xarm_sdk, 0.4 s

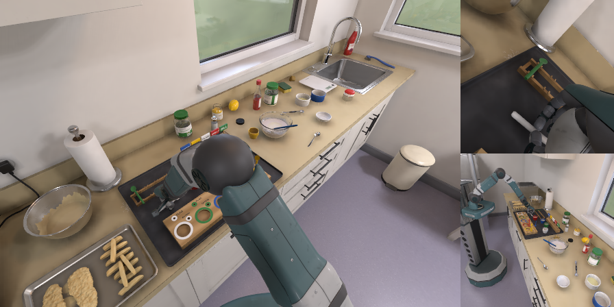R 495 403 5, -4 -4 -100, 75 66 -5, 0, tips 17 37 106, 19 55 108, 6 44 69. Base. Head -2 44. Camera 22 171 752, 71 -2 -70, -3 -100 0
arm.set_servo_cartesian([494.8, 403.2, 5.0, -176.9, 0.1, 131.5])
arm.set_gripper_position(0)
arm.move_thumb(17.4, 36.8, 105.5)
arm.move_index(18.7, 54.9, 107.6)
arm.move_middle(6.4, 43.5, 68.7)
base.move(0.0, 0.0, 0.0)
head.move(-1.6, 44.5)

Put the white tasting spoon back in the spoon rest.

arm.set_servo_cartesian([495.0, 403.2, 28.1, -176.9, 0.1, 131.4])
arm.move_thumb(17.5, 39.9, 104.5)
arm.move_index(19.7, 51.9, 105.6)
arm.move_middle(6.4, 43.5, 65.7)
